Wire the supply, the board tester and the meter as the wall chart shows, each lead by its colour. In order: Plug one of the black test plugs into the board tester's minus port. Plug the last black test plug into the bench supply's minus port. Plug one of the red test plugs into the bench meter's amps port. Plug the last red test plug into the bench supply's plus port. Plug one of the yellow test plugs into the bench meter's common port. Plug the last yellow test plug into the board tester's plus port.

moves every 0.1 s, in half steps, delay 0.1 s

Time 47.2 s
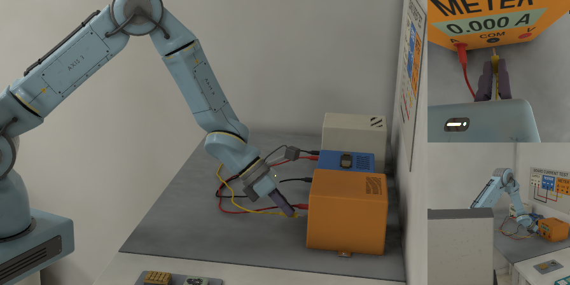C517 R541642588567570474481482404010e461538598

hold
R501500498
R505500497
R509500497
R511500497
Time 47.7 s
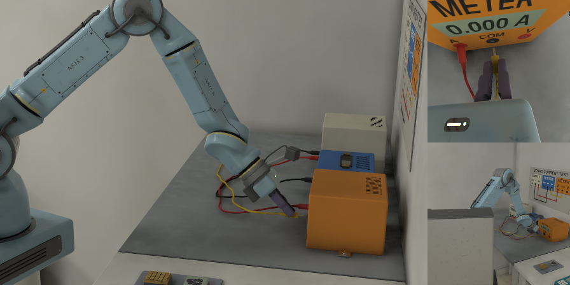C517 R541642587567570474480482404010e461538598

R511500497
R511500497
R511500497
R511500497
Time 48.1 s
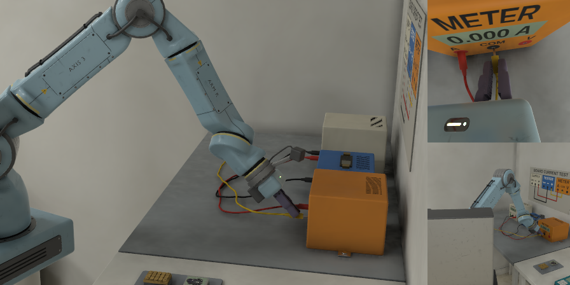C517 R543642587567570474480482404010e462540598

R511500497
R514500496
R514500496
R516500495
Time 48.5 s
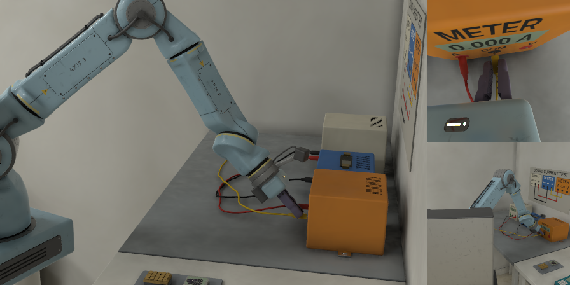C517 R545642586567570474481482403010e463540598

R519500493
R521500492
R523500493
R514500494
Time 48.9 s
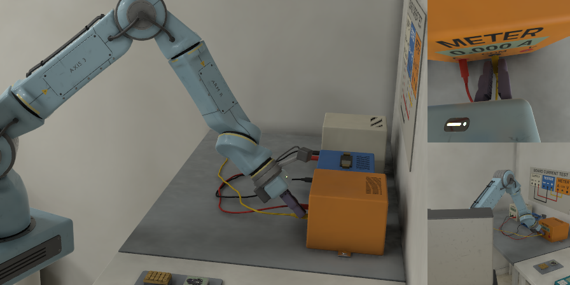C517 R547642586566570474481482403010e463541599

R509500497
R505500497
R501500498
R498500499
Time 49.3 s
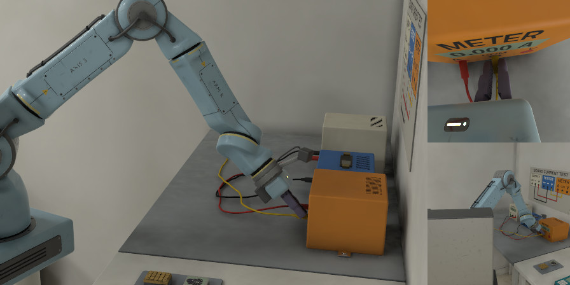C517 R547642586566570474481482403010e463541599

hold
hold
R498500499500502500514
hold
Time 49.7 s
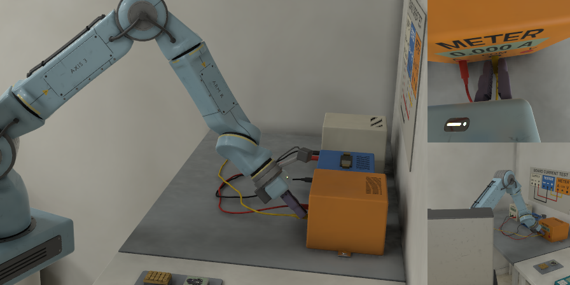C517 R547642586567570474481482403010e463541598

R498500499500500500500
hold
R490488505500496500500
R473462512502492501500
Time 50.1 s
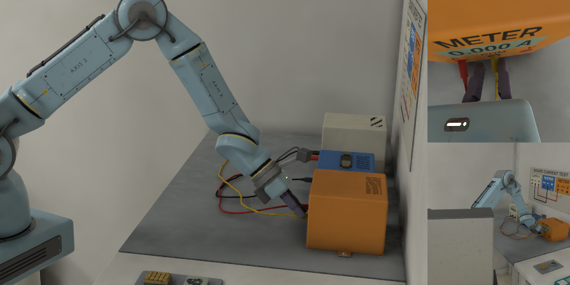C517 R546642586567570474480482404024e463541598

R458444533504482501500
R451444562503472505500
R452456590503464511500
R462476612503460516500
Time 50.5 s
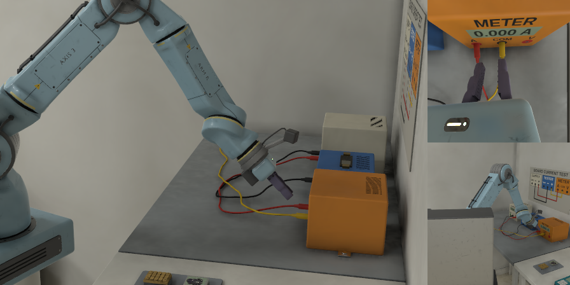C517 R538632593568571484493484402024e454531596

R471492615505462518500
R479500598503470518500
R483502585499474516500
R482500589499472516500e474514595
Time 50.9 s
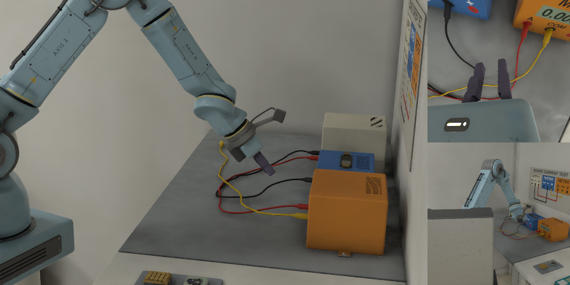C517 R531628616561579503522487403024e447527606

R480500603499468516500e473518590
R477500617497464516500
R477502625498460512500
R475502622501458509500
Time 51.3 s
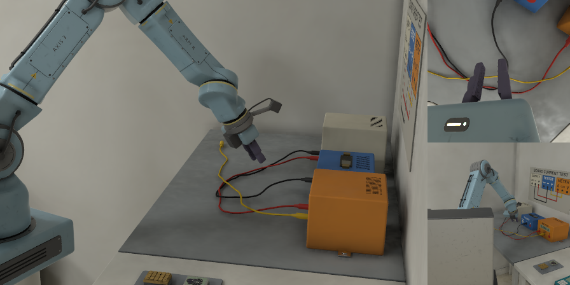C517 R527629639549586515546490412024e441531626

R474502626505456504500
R473502630507456498500
R474502626513458494500
R476502627517456493500
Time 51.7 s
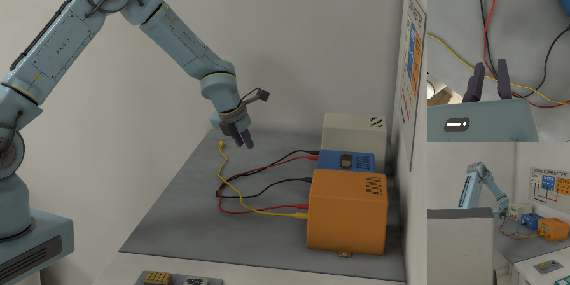C517 R521629666539587531572493431024e440534631

R476500627521456492500
R474502628523456493500
R476502627523458495500
R476506627520458498500
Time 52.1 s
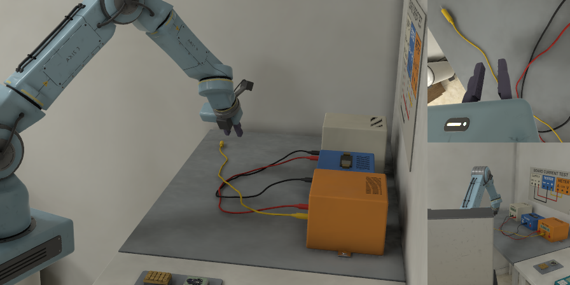C517 R515629694529579554590496457024e448538630

R479518619517458499500
R482534601513462500500
R492546571508474502500e535572528
R497546541503484503500e527558519
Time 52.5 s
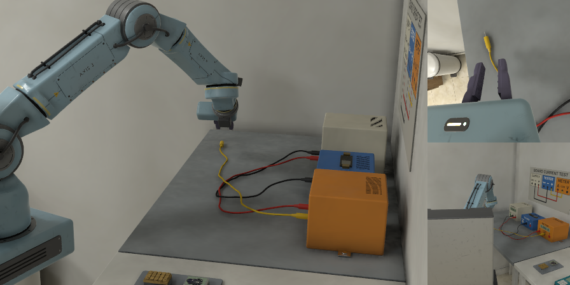C517 R510633719510571569599499486024e455552637

R501526515e515530507
hold
hold
hold
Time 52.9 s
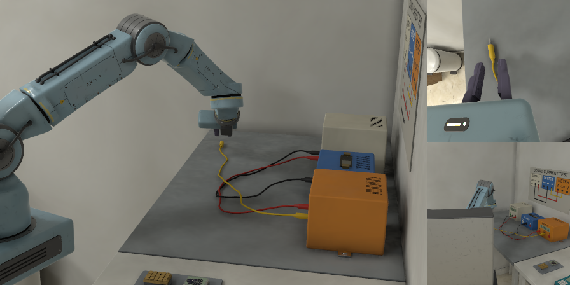C517 R509639725504571571600501493024e459560639

R496516511501500498500
R490530524501498498500
R490540532
R495536530
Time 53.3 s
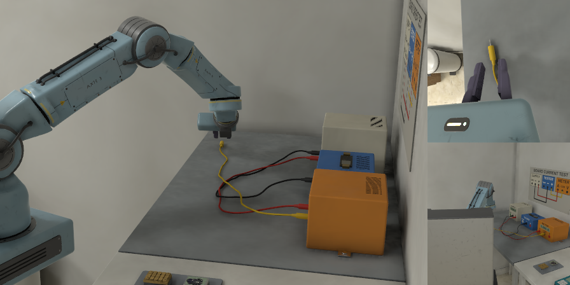C517 R509643727505570571600500494024e459563641

R496528524
R499516516
R500506506
hold
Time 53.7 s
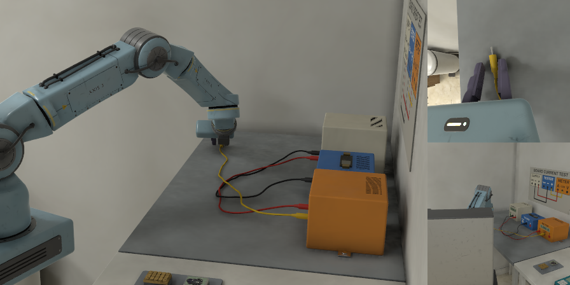C517 R508649733504570571600500494024e459569645

R500500500500500500476
hold
hold
hold
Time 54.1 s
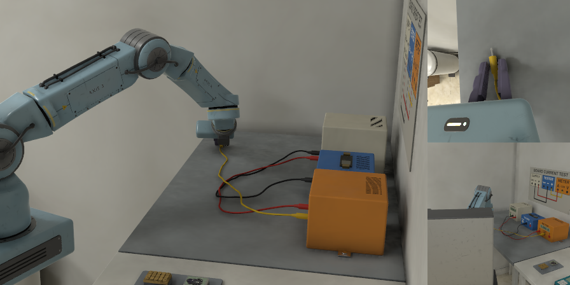C517 R508649733504570571600500494012e459569645

hold
hold
hold
hold
R501470496498506499500
